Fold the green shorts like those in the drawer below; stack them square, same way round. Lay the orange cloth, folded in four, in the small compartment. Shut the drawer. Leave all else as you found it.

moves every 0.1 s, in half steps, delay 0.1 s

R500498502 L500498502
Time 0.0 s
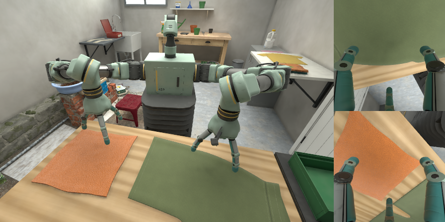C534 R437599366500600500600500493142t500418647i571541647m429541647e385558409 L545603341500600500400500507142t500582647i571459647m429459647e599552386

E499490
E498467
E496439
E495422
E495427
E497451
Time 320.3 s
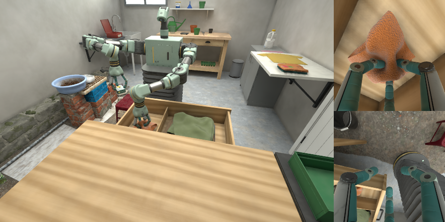C534 R414616495500600501547499588060t500462647i533519647m467519647e363551541 L460656439500600500444500417026t500525645i519489644m485492643e519586476

Lt500500501i502499501m499499502
Li502499501m498499502
L503494503t500507502i508495502m492495503
L503492503t500522503i521488504m477486504
L502490501t500532502i530483502m466480502
L502490501t500529500i528484500m470482500
L502490501t500522497i523487497m481489498
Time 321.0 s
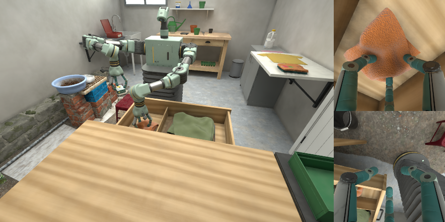C534 R414616495500600501547499588060t500462647i533519647m467519647e363551542 L460655439500600500444500417088t500554648i544474648m456474648e519585476

L503490503t500509498i516491497
Lt500501500i506497499
Lt500497501i498501501
Li495503501
hold
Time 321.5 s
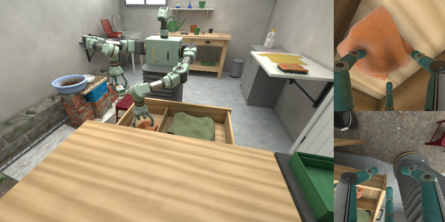C534 R414616495500600501547499588060t500462647i533519647m467519647e363551541 L460654439500600500445500417107t500561647i555469646m448470647e519585476

hold
hold
L502490501
L502480501
L502468501
L503462503
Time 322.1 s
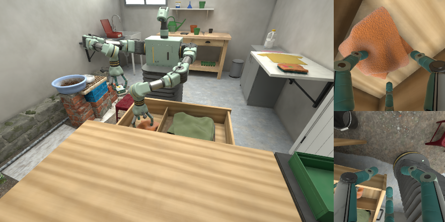C534 R414616495500600501547499588060t500462647i533519647m467519647e363551541 L460652439500600500444500417105t500561647i553470646m448470647e520583475

L503456503
L503452503
L502450501
L502456501
L502462501
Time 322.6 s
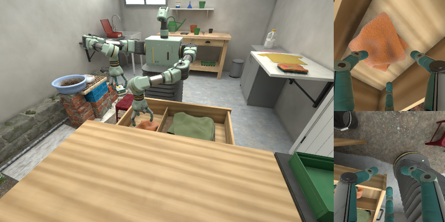C534 R414616495500600501547499588060t500462647i533519647m467519647e363551542 L460643439500600500444500417105t500561647i553470646m448470647e521577474

L503472503
L503480503
hold
hold
L502498501
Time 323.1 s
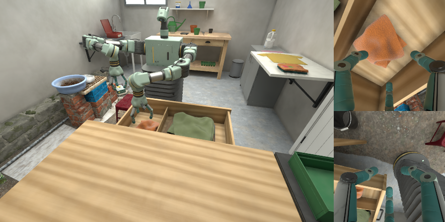C534 R414616495500600501547499588060t500462647i533519647m467519647e363551542 L460639439500600500445500417105t500561647i553470646m448470647e521575474

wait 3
L503498505 B501500500
L503498512 B504501500
L504498518 B507502500
L503498522 B510502500
L504498526 B512502500
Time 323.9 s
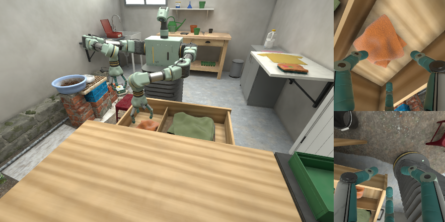C534 R414615493500600501547499588060t500462647i533519647m467519647e363552539 L460639439500600500445500417105t500561647i553470646m448470647e522575471

L501496533 B514503500
L502496536 B515504500
L505496538 B516504500
L505498538 B516503500
L502498536 B515503500
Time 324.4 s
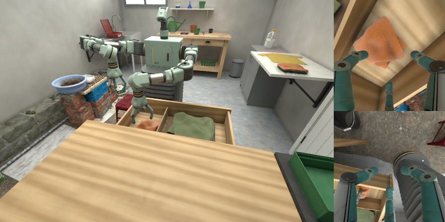C534 R414615485500600501547499588060t500462647i533519647m467519647e362552531 L460639438500600500445500417105t500561647i553470646m448470647e526576463

L501498533 B513503500
L503496530 B511502500
L505496523 B509502500
L504496518 B506501500
hold
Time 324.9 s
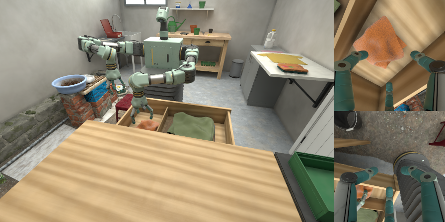C534 R414616479500600501547499588060t500462647i533519647m467519647e362551526 L460639438500600500444500417105t500561647i553470646m448470647e528576457

hold
L501496506
hold
hold
hold
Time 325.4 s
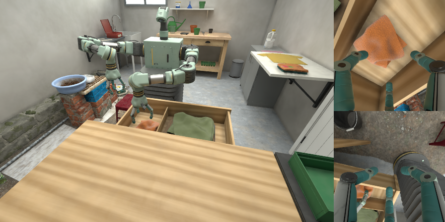C534 R414615480500600501547499588060t500462647i533519647m467519647e362551526 L460639439500600500445500417105t500561647i553470646m448470647e528576457

hold
hold
R504496499t500501500i499499500m502499500 L503496503499500502500i498501500m501501500
R505496495500502500500t500510500i491495500m509495500 L503498505497500503500t500492500i491505500m509505500
R507496488500504500500t500512500i490494500m511494500 L503498505495500505500t500490500i489506500m510506500
R509496484t500512500i489494500m511494500 L504498507493502506500t500490500i489506500m510506500
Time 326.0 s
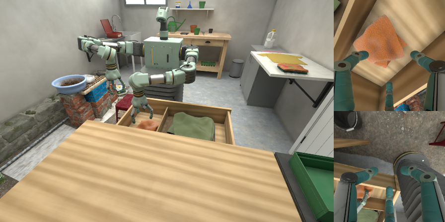C534 R414615479500600501547499588050t500468647i529517647m471516647e363551525 L460639439499600499444499417096t500557647i548472646m452472647e529576457

R508496482500504500500t500512500i489494500m511493500 L504498507491502506500t500493500i489506500m510506500
R508496480500506500500t500511500i489494500m510494500 L504498509489502507500t500495500i489506500m510506500
R510496479498506500500t500504499i495497498m506496498 L505498511490502509500t500495500i490506500m510506500
R509494477498506500500t500514493i482490490m519489489 L505498511490502509500t500490500i490506500m510506500
R511494477498506500500t500503499i496497498m505497498 L504498509490502509500t500488500i490506500m510506500
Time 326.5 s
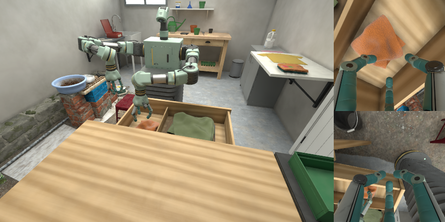C534 R415615474500600501550499586018t500483646i515509646m486508646e365551522 L460639440494599492444490418066t500546647i533481647m466481647e534578456

R509494477500506500500t500511495i486492493m514492492 L504498509490502509500t500488500i490506500m511506500
R510496479500506500500t500515492i481489487m518490487 L504498509490502509500t500487500i490506500m511506500
R510496479500506500500t500497501i503502502m497502502 L505498511492502508500t500487500i490506500m511506500
R510496479500506500500t500498502i501502502m500501502 L502498510489502507500t500487500i490505500m510506500
R510496479500506500500t500493503i506504504m493504504 L504498509489502507500t500487500i495502500m505503500
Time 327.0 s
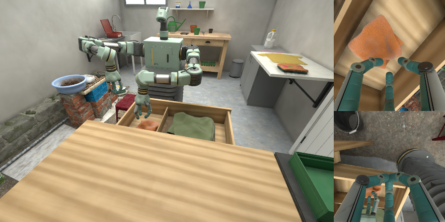C534 R417615469500600501554499584001t500490643i507503642m494503642e368551518 L460639442488598485443481420030t500526647i519489647m482489647e538580456

R510496479500506500500t500500501i499500500m501500500 L504498509489502507500t500494500i496502500m504502500
R510496479498506500500t500497502i504503503m494504503 L504498509492502508500t500495500
R509494477498506500500 L502498510492502508500t500496498i493504497m507504497
R509494477499506502500i504502502 L504498509490502509500t500499499i499501499m501501499
R509494477500506502500 L505498511490500509500t500499500i501500500
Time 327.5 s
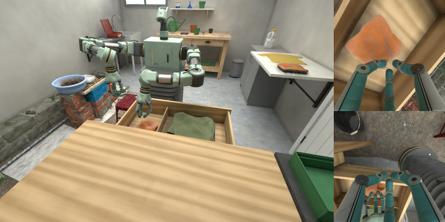C534 R419614464500600500558500582012t500486646i512507646m488507646e370551514 L460639443482596478443472423011t500515646i511493646m489493646e542581456

R508496480500506500500 L505498511490502509500i502499501m498499501
R508496480500506500500 L502498510490502509500
R510496479498506500500 L502500510490502509500
R510494479498506500500 L504500509489502507500
R510496479 L504500509489502507500
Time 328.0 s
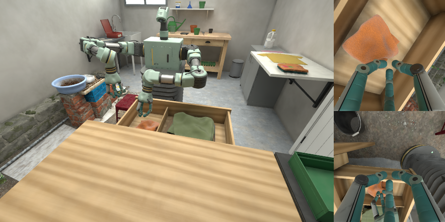C534 R420614459500600500562500579014t500485646i513507646m487507647e374551511 L461640445476593471445462426013t500515647i513493646m487493646e545583456

R510496479500506500500 L504498509489502507500
R510496479 L502498510490502509500
R509496477500506500500 L504498509490502509500
R509496477500506500500 L504498509490502509500
R509496477498506500500 L504498509490502509500
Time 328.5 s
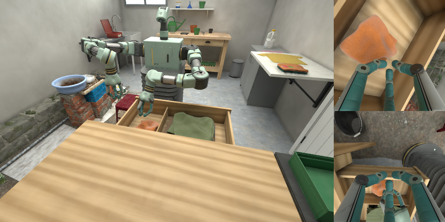C534 R422614454500600500565500576014t500485646i513507646m487507647e377551508 L461640446470589464446454430013t500515647i513493646m487493646e548585457

R508494480498506500500 L503498512492502508500
R508494482498506500500 L502500510491502506500
R508496482 L502500510491500506500
R507496484500504500500 L502500508491500506500
R506496488
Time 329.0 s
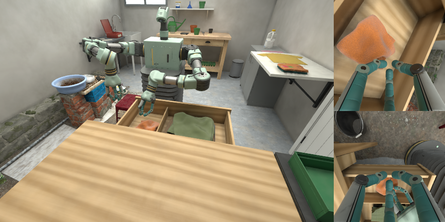C534 R423613449500600500568500573014t500485646i513507646m487507647e380551505 L461640448465584459448446434013t500515647i513493646m487493646e550587457

R503496495500502500500 L503498503497500503500
hold
hold
hold
R511498495 L500500502
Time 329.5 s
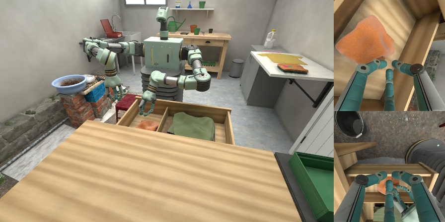C534 R423613448500600500569500573014t500485646i513507646m487507647e381551504 L461640448464583457449444435013t500515647i513493646m487493646e551588457

R524498486 L500504502
R542500476 L500508502
R550502470 L502512501
R558506466 L502516501e498502500
R560510466 L500518502
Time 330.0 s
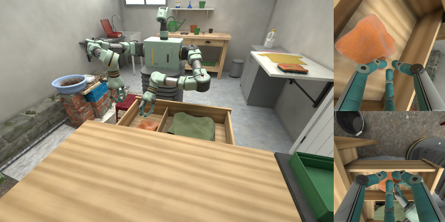C534 R431614443500600500569500573014t500485646i513507646m487507647e388551498 L461642448464583457449444435013t500515647i513493646m487493646e551589457

R558512468 L500518502e498496499
R555516471 L500518502500502500500e498500500
R549518474 L500518502e496494499
R547522475 L500518502e498500500
R544530477 L500518502e496496499
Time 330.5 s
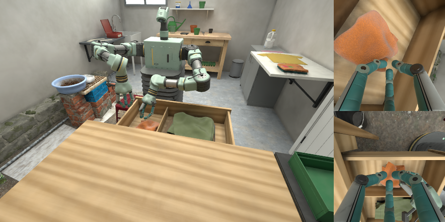C534 R443618436500600500569500573014t500485646i513507646m487508647e399554491 L461647448464583457448444435013t500515647i513493646m487493646e550588457

R541538480 L500518500e494498499
R533546484 L500516500e494498499
R528550487 L500516502e492498500
R523546493 L501512504e494496499
R517536494 L500510502
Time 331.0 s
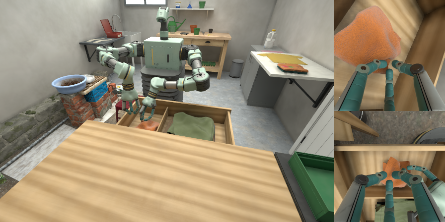C534 R450628432500600500569500573014t500485646i513507646m487508647e406561487 L461651448464583457448444435013t500515647i513493646m487493646e549587457

R510520500
R504508501
hold
hold
hold
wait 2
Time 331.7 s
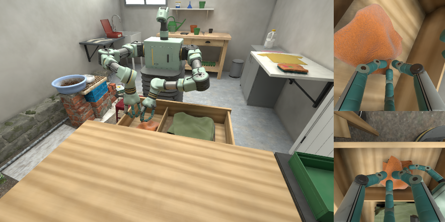C534 R451631431500600500569500573014t500485646i513507646m487508647e407563486 L461652448463583458448444435013t500515647i513493646m487493646e549587457

R499498502 L499498502
R497498503
hold
R499496502 L499496502
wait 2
L500500502
L502504501e496500501
L502510501e496494499
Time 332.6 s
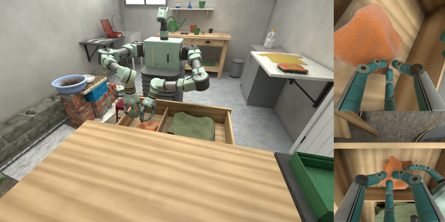C534 R451631431500600500569500573014t500485646i513507646m487508647e407563486 L461652448463583458448444435013t500515647i513493646m487493646e549587457

L500510502e494496499
L500510502e494496499
L500506502
L500504502
L500504502
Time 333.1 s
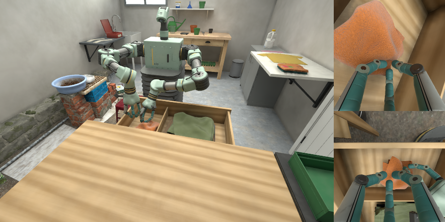C534 R451631431500600500569500573014t500485646i513507646m487508647e407563486 L461654448464583457448444435013t500515647i513493646m487493646e548586457

Li501500501e494496499
L500502502
L500502502
hold
L500504502
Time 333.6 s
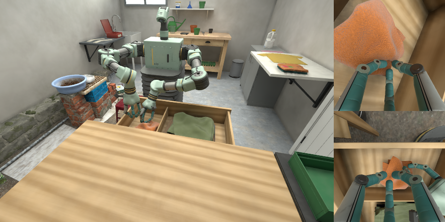C534 R451631431500600500569500573014t500485646i513507646m487508647e407563486 L461655448463583457448444435013t500515647i513493647m487493646e547585457

Li501499500
L500504502e494496499
Le494496499
L500502502i501498501
hold
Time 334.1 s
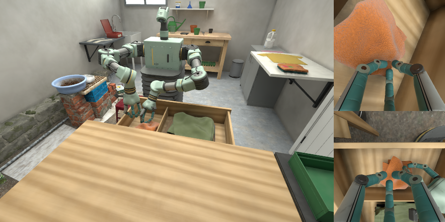C534 R451631431500600500569500573014t500485646i513507646m487508647e407563486 L461656448464583457448444435013t500515647i512493646m487493646e546584456

hold
R503506505
R506514509 Li502497501
R511528514500502500500 L500500500
R514534515
R514544517
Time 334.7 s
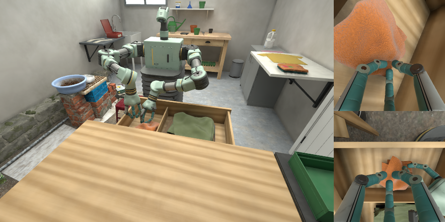C534 R452634433500600500569500572014t500485646i513507646m487508647e407565486 L461656448464583457448444435013t500515647i513493646m487493646e547585456

R512548516 L500500502
R509550512 Li502497502
R506550509 L500502502
R503548505
R501546504
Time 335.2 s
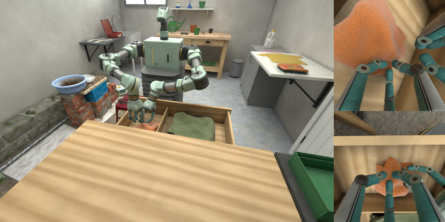C534 R454644435500600500569500572014t500485646i513507646m487508647e407573486 L461657448464583457448444435013t500515647i512493647m487493646e547585456

R500538502 Li503497501e494494499
R500530502
R500516502
Li503496502
hold
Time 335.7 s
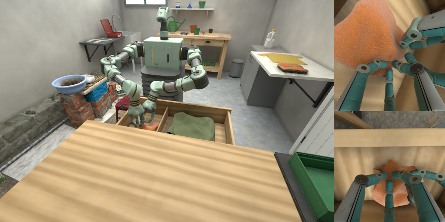C534 R454652435500600500569500572014t500485646i513507646m487508647e408577486 L461657448464583457448444435013t500515647i512493646m487493646e546583456

hold
Li503496502
R499500502
R499506502
R499510502500498500500
R500512502 Li504496502
R500510502
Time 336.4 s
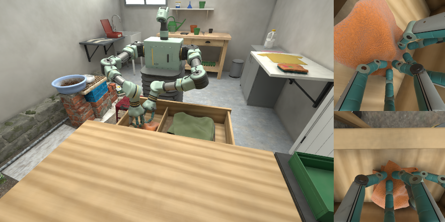C534 R454654435500600500569500573014t500485646i513507646m487508647e408578486 L461657448464583457448444435013t500515647i513493647m487493646e546583456

R500510502
R500508502
R500508502 Li504495502
R500506502
R500506502
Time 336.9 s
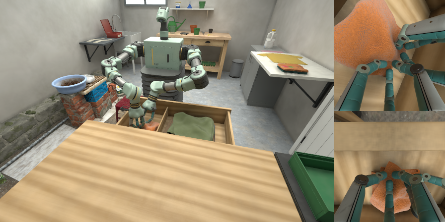C534 R454656435500600500569500573014t500485646i513507646m487508647e409579486 L461657448464583457448444435013t500515647i513493647m487493646e546583456

R500504502
R500504502
R500504502
R500504502
R500504502
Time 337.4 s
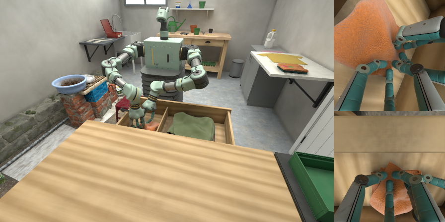C534 R454657435500600500569500573014t500485646i513507646m487508646e409580486 L461657448464583457448444435013t500515647i513493647m487493646e546583456

R500504502
R499504502
R499496502 L500498502
Rm499500501
hold
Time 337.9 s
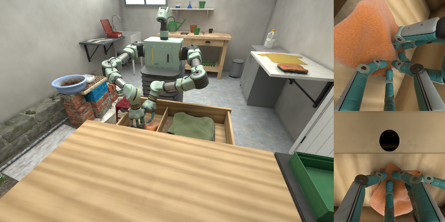C534 R454657435500600500569500573014t500485646i513507646m487508646e409580486 L461656448464583457448444435014t500515647i513492647m487493646e546583456

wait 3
R500500502 L500502502
L500504502
R500500500
R500500498 L500504502
R501500494
